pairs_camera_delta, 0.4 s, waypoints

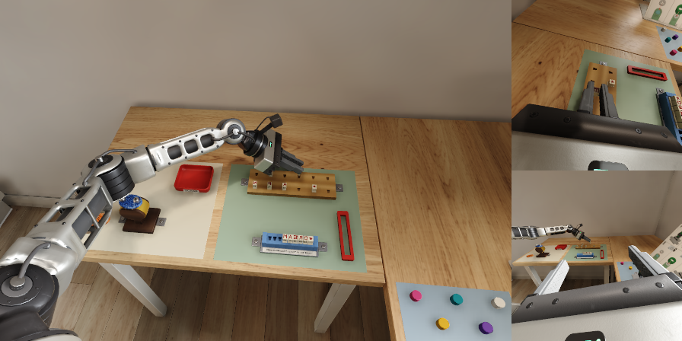R 158 374 240, 5 -74 67, 98 -10 -18, 110. L 113 -11 834, 84 40 38, -9 78 -62, 12. Camera 715, -3 -62 -78

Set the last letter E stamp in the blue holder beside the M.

R: position x=+0 y=+0 z=+0 rotation rx=+0.0 ry=+0.1 rz=+0.1 | L: position x=-27 y=+48 z=-66 rotation rx=+0.0 ry=+0.1 rz=+0.0 grip=-12
